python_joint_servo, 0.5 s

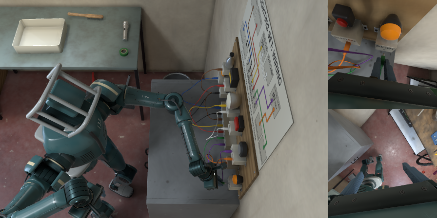R joints 160 49 -118 100 -42 111 -131, 322 -252 1340, 0 0 -100, 0 -100 0, 110. L joints 96 19 -108 68 66 -70 83, 667 162 1016, 50 24 -83, 44 -90 0, 11. Torso joints 452. Base. Camera 671 -365 2421, -26 46 -85, 88 47 -1
right.servo_j([2.799, 0.855, -2.057, 1.753, -0.737, 1.929, -2.285])
right.gripper.move(0.110)
left.servo_j([1.667, 0.334, -1.878, 1.189, 1.161, -1.224, 1.455])
left.gripper.move(0.011)
torso.move(0.452)
base.move(0.000, 0.000, 0.000)

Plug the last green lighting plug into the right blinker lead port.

right.servo_j([2.793, 0.850, -2.059, 1.747, -0.739, 1.927, -2.289])
left.servo_j([1.636, 0.294, -1.858, 1.032, 1.183, -1.182, 1.343])
left.gripper.move(0.000)
